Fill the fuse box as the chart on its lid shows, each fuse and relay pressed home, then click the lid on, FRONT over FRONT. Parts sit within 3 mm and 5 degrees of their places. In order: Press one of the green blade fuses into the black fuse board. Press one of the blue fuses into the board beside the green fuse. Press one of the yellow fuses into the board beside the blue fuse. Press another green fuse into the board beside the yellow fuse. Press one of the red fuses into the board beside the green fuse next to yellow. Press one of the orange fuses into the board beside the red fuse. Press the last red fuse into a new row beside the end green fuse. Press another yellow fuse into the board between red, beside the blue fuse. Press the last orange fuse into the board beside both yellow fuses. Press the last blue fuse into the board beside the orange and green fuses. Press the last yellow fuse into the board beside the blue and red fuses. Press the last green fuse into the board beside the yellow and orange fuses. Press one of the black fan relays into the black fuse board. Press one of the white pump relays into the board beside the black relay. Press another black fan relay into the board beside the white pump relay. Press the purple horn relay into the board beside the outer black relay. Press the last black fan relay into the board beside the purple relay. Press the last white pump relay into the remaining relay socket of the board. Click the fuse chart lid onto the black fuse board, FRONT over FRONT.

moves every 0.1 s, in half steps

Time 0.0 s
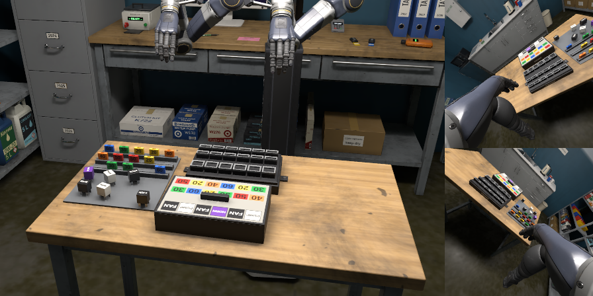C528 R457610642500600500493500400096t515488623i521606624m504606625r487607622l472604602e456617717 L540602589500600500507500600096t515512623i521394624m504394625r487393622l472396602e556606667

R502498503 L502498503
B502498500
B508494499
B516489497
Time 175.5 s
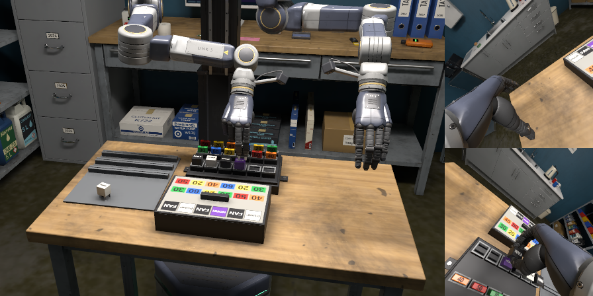C528 R517639520499600498483498402018t515528624i523562625m507562625r490542556l478542551e443579555 L580622484500600500517500599096t515512623i521394624m504394625r487393622l472396602e611568584

R539530509
R517524504
R504518501
R498512502
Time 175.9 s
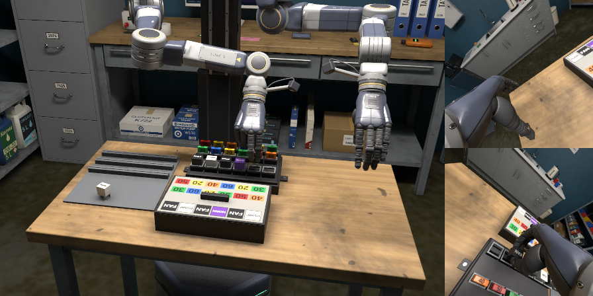C528 R523644521499600498483498402018t515528624i523562625m507562625r490542556l478542551e450582556 L580622484500600500517500599096t515512623i521394624m504394625r487393622l472396602e611569584

R498510502
hold
hold
hold
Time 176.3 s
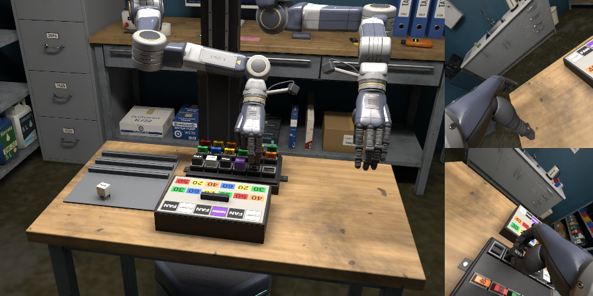C528 R523646521500600498483498402018t515528624i523562625m507562625r490542556l478542551e450583556 L580622484500600500517500599096t515512623i521394624m504394625r487393622l472396602e611569584

R496498502
R496500502
R499504504502498500500
R499510504
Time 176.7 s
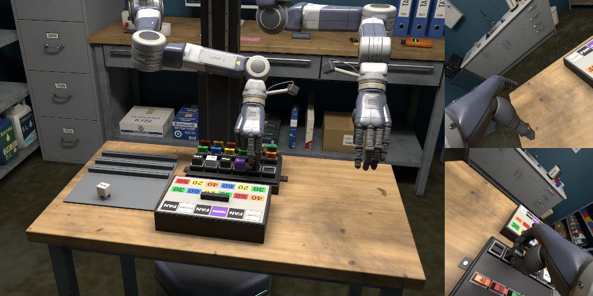C528 R523647521500600499484499401018t515528624i523562625m507562625r490542556l478542551e450583556 L579622484500600500517500599096t515512623i521394624m504394625r487393622l472396602e611569584

R499512504500498500500
R499512504
R498508502
R498506502
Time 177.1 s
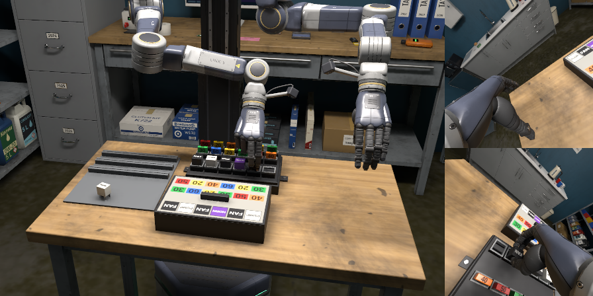C528 R523649521500600499484498401018t515528624i523562625m507561625r490542556l478542551e449585556 L580622484500600500517500599096t515512623i521394624m504394625r487393622l472396602e611569584

R498506502
hold
hold
Rt504537484i498482493m498482491r500500501l500500501
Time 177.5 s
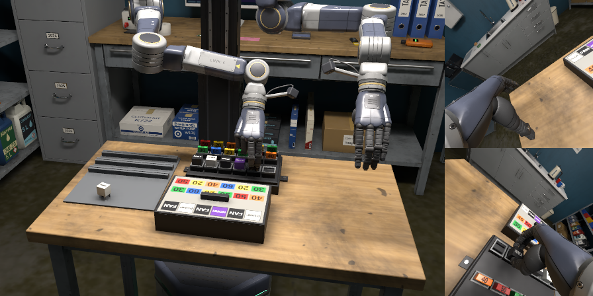C528 R523649521500600498484498401018t515528624i523562625m507561625r490542556l478542551e450585557 L579622484500600500517500599096t515512623i521394624m504394625r487393622l472396602e611569584

R496506502t508552467i496472486m498473484
R497510504t509555463i495470485m498471482r500501500
R495516505t510555462i494469485m500470482l501500499
R495524507i495469484
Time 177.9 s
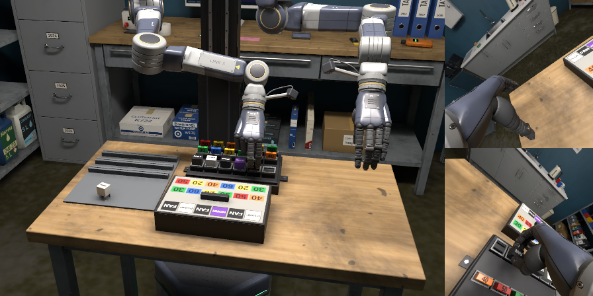C528 R523650521500600498484498401017t515530623i524562625m506561625r490543557l478542552e449585557 L580622484500600500517500599096t515512623i521394624m504394625r487393622l472396602e611569584

R493528507
R493536509502500502500e502510504
R491542509
R493538509
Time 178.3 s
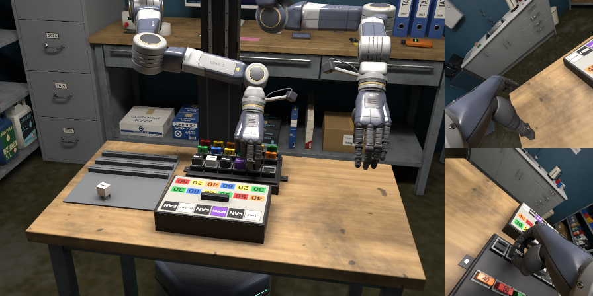C528 R523652521500600497485497401016t515530623i524561625m505561625r490543556l478541551e450586557 L579622484500600500517500599096t515512623i521394624m504394625r487393622l472396602e611568583

hold
hold
R495522507t504532487i497483494m500484493
R495512505t500501500i500499500m500499500
R497504504t500499500i500501500m500501500
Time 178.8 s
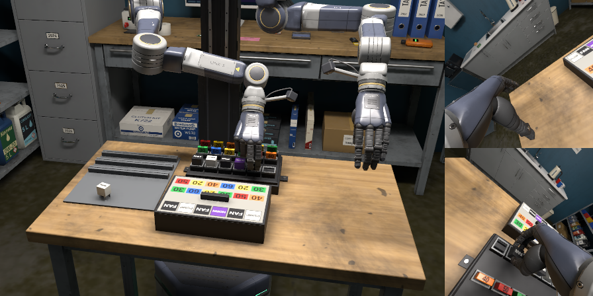C528 R523652521500600498485498401017t515529623i524562625m506561625r490543556l478541551e450586557 L579622484500600500517500599096t515512623i521394624m504394625r487393622l472396602e611569583

R497496504t500498500i500503500m499503500
R494476503t500498500i500504500m499503500
R486456502t500494500i500508500m500507500r500499502l500499501
R453454496500504500500t500486500i500514500m500514500r500500504l500498505e456472489
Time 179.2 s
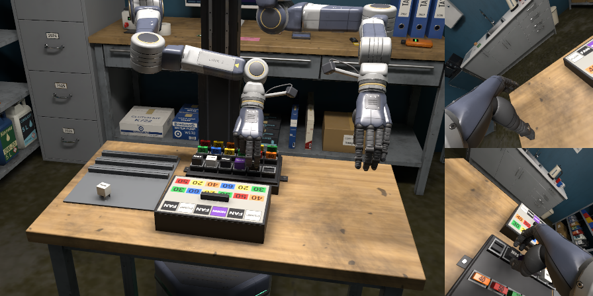C528 R522648521499600499484499401025t515525624i524566625m505565625r490543556l478541551e448584556 L580623484500600500517500599096t515512623i521394624m504394625r487393622l472396602e611568584

R418464488500508500500t500489500m501512500r500499504e428478491
R395480483500510500500t500494500e411486495
R391494482502510500500r500497504l500500502e408496504
R391500484502510500500t500501501r500498504e410498509
